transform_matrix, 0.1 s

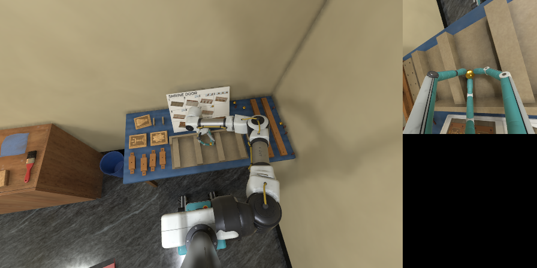R 487 -136 45, -29 -33 -90, 68 58 -44, 21, tips 0 -16 200, 14 9 200, -14 9 200. Base. Camera 42 -14 1155, 43 -5 -90, -13 -99 0
matrix: -0.669 0.684 -0.290 0.487 0.741 0.585 -0.330 -0.136 -0.057 -0.436 -0.898 0.045; gripper: 0.021; thumb: 0.000 -0.016 0.200; index: 0.014 0.009 0.200; middle: -0.014 0.009 0.200
base: 0.000 0.000 0.000

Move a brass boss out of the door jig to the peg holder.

matrix: -0.667 0.698 -0.260 0.469 0.744 0.605 -0.285 -0.158 -0.041 -0.383 -0.923 0.073; gripper: 0.006; thumb: 0.000 -0.012 0.199; index: 0.010 0.006 0.198; middle: -0.010 0.006 0.198
